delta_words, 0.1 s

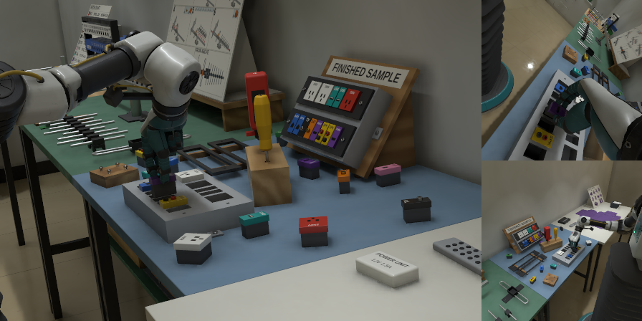R -182 371 1388, 0 100 0, -39 0 92, 17, tips 15 30 124, 24 62 125, 6 62 125, -10 42 56, -22 42 51. Base. Camera 455, -3 25 97, 99 10 0

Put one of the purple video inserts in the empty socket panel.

R down 1 close 15t501516495i498491497m500492497r500499501l500500500 B500500500
